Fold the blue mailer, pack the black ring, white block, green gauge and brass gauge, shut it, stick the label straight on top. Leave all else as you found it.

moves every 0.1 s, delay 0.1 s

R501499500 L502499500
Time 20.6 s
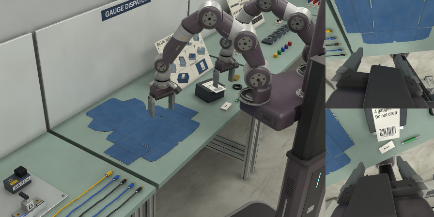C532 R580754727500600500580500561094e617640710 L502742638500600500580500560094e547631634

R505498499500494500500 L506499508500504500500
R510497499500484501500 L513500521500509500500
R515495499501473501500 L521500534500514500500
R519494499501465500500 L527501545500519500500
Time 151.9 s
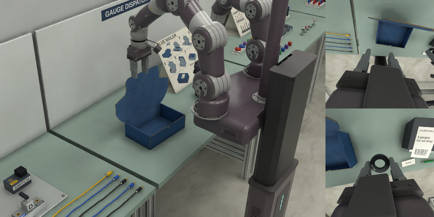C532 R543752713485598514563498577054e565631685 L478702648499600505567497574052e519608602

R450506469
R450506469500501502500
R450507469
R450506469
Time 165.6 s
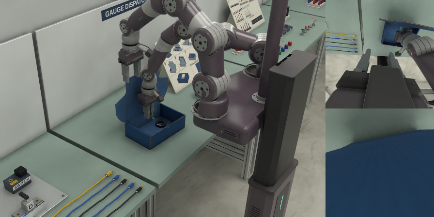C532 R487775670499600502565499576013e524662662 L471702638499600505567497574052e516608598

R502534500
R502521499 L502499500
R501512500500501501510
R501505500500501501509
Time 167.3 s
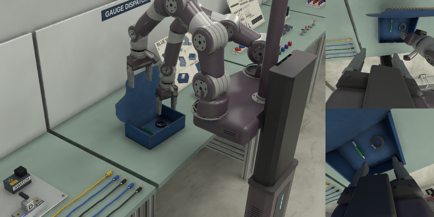C532 R513764680497600502587501549071e534640672 L484713645501600506585495553078e519610603

R554483520500518499500 L543533520504525500500
R553482520500517499500 L543533520504525500500
R553483522500517499500 L543533520504526500500
R549486528500517498500 L542533520504526500500
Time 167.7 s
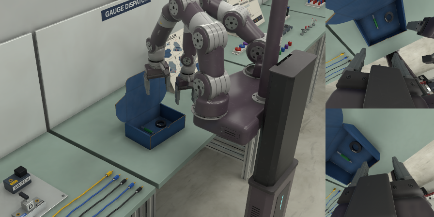C532 R536757690498600501597502525071e546630683 L502728655505599509599494516078e522617612

R543489533500517498500 L541532519504525501500
R531493532500514499500 L534526515504520501500
R518496529500511499500 L526520511503516500500
R512497528500509499500 L521517510503514500500
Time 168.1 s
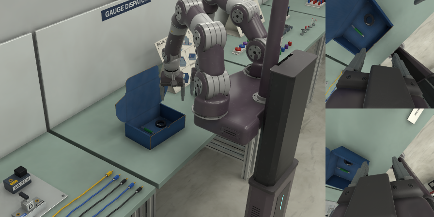C532 R550754702498600501600501505071e556628692 L516739662506599511599495487078e526623619

R511498531500510499500 L523519511504515500500
R512499542499513500500 L532526515504519501500
R513501552499516500500 L537528517505522501500
R515503556500517500500 L532524515504519501500
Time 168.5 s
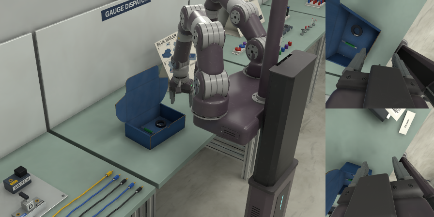C532 R555754718499600500599501487071e564629702 L528750668508599514592498461078e531631625

R514503556501517499500 L522516510503513501500
R513502555501518499500 L511507504502506500500
R513502551501517499500
R510501540501513499500
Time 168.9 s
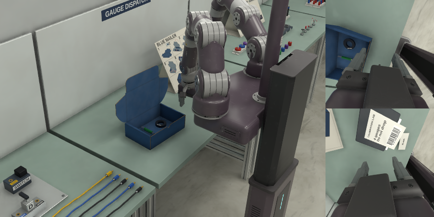C532 R562756746500600499591499459071e574637714 L536756672510598515585500447078e536639629

R507500527501508500500
R504500513501504500500
hold
hold
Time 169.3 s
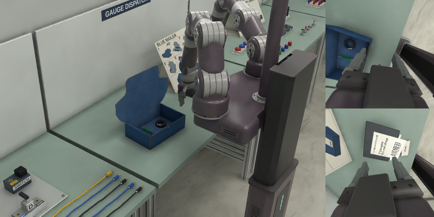C532 R563757753500600499588499452071e576641717 L536756672510598516585500447078e536639629

R500498499
hold
hold
L499500498
hold
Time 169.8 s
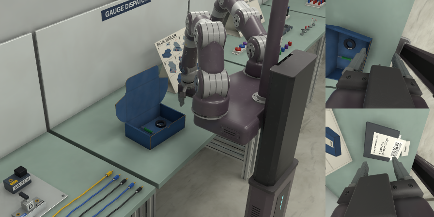C532 R563757753500600500588500452071e576641717 L535756672510598516585500447078e536639629

hold
hold
B500497500
B499488501
L501499499 B497477502
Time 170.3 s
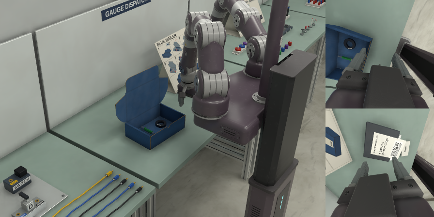C532 R564756754501600500588499452071e578641719 L536756672510598516585500447078e537639631

B496467503
B496459504
B495452504
B494446505
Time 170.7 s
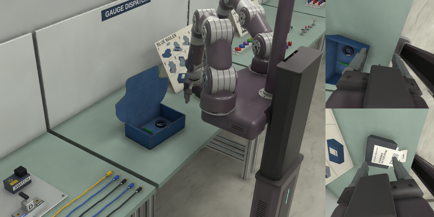C532 R572756763500600500588500453071e585641727 L544756681510598516585500447078e545639639

B494443505
B495442505
B495443505
B494446505
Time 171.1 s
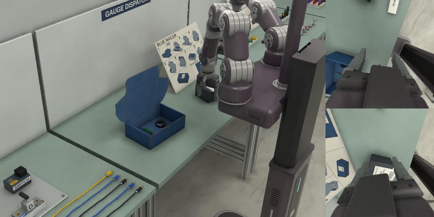C532 R588757784500600500589500454071e604641750 L562756701509598516586500449078e566639661

B495451504
B496458504
B496466503
B497476502
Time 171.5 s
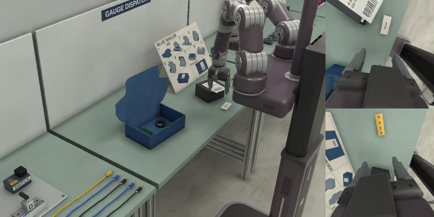C532 R599757798500600500590500455071e613641761 L574756715509598516587500450078e576639672

B499487501
hold
hold
hold
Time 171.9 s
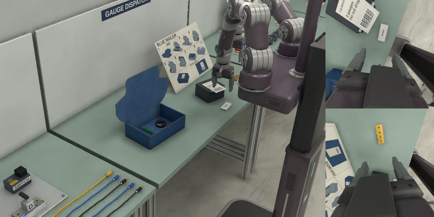C532 R603757802500600500590500456071e617640766 L578756720509598516587500450078e580639677

hold
hold
R502500500
hold
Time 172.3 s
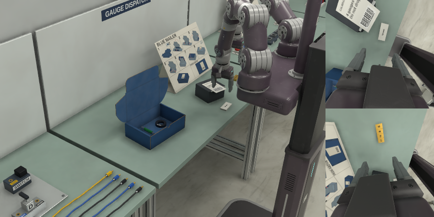C532 R603757802500600500590500456071e617641767 L578756720509598516587500450078e580639677

hold
hold
hold
R506510506 L506510506498501502500
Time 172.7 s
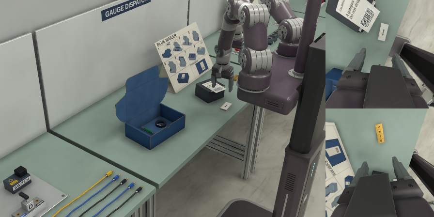C532 R603757802500600500590500456071e617641766 L578756719509598516587500450078e580639677

R512523513 L513523513495501503500
R517533520 L518533520492501504500
R519537523501499501500 L520538523491502505500
R516532518 L517533519493502505500
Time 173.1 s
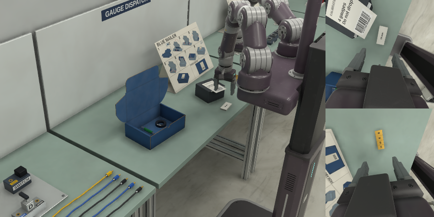C532 R608768809500600499590499456071e621655773 L584767727504600506586499449078e586653690

R512522511 L512523512496501504500
R506510504 L506511505
R502502500
L500499499
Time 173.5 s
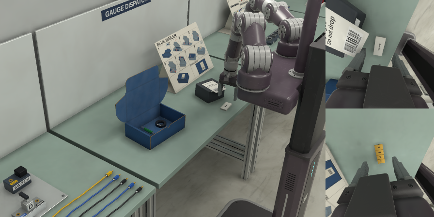C532 R612777814500600500590500457071e624662775 L588776732500600500585500448078e590661693

L500499499500500500500
hold
hold
L501499499
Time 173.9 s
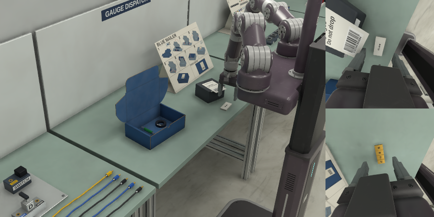C532 R612777814500600500590500457071e624662775 L588776732500600500585500448078e590661693

hold
R499498498
R499498497 L501499499
hold
hold
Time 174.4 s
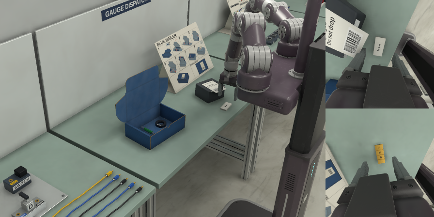C532 R612777814500600500590500457071e623662774 L588776732500600500585500448078e590661693

hold
R501506499500500500481 L500507499500500500481
R501515499 L499515499
R501522499 L499522499
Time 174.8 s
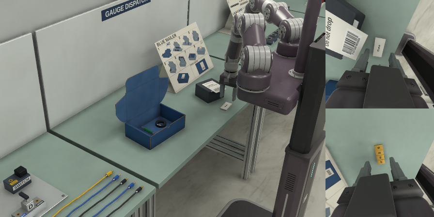C532 R612780814500600500590500457052e623665775 L588779732500600500585500448059e590664694

R501525499 L499525499
R501522499500500500500 L499522498
R500515498 L500516498
R500509498 L501510498
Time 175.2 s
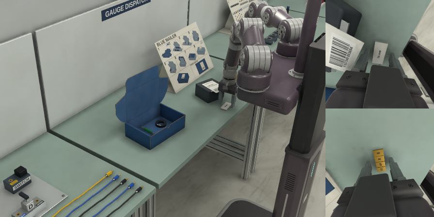C532 R613790814500600499590500457052e624675775 L588789732500600499585500448059e590673695

R500505498 L500505499
L500502499
R500500499
R501499499500500500460 L500500498500500500460
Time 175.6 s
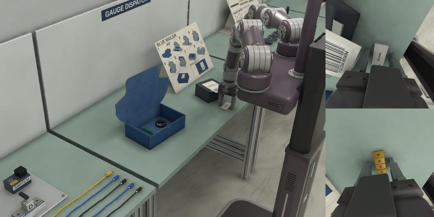C532 R612792814500600500590500457052e624677775 L588791732500600500585500448059e590675695

R501499499500500500460 L500500498500500500460
R500499499500500500460 L501500498500500500460
L501500498500500500490
L500500498500500500490
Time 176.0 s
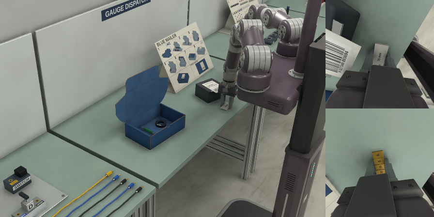C532 R613792814500600499590500457028e624677775 L588791732500600500585500448034e590675695

L500500498500500500490
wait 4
R500484499 L500485498
R499469496500498500500 L498469497500498500500
R490460485500489500500 L486460491500486500500
R480460472500479500500 L472460481500473500500
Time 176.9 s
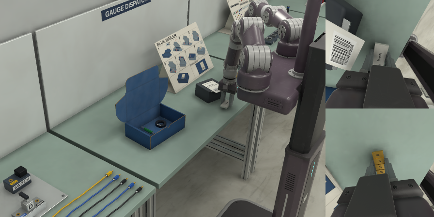C532 R612786814500600500591500458028e623670775 L587785732500600500586500449034e589668694

R472467462500474499500 L461467475500466500500
R468476457499472499500 L454477471499464500500
R466482455499471500500 L451482470499464500500
R466485454499471501500 L451484471499463500500
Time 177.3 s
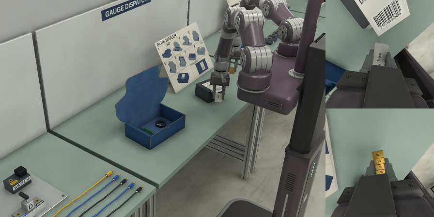C532 R599771796501600500600499499028e611650766 L569770720501600500600499500034e575651687

R466485453499471500500 L452484470499463501500
R466484453499471500500 L452484469499464501500
R466484453499471500500 L452484469500464501500
R466485453499471501500 L453484470500464501500
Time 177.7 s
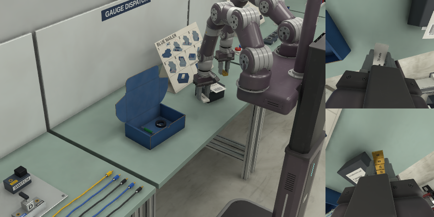C532 R586766779501600500593499536028e601643757 L550765709501600500588499547034e564645680

R465485453499472501500 L462487475499471501500
R467485455499473500500 L473490483499479501500
R474488464499477500500 L485494491500489501500
R481491474499483501500
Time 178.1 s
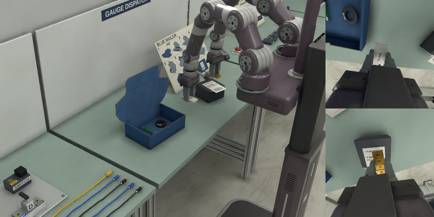C532 R569759757501600500566499575028e589636740 L533760697500600500558500581034e553641672

R490495486500491501500
hold
L501498500500499500500
hold
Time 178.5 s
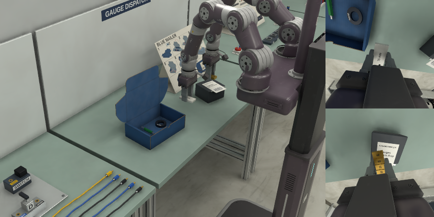C532 R566758752500600500557500582028e587635737 L532759697500600500558500582034e553641671

L500499499500500500500
hold
hold
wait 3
R501499499 B500503499
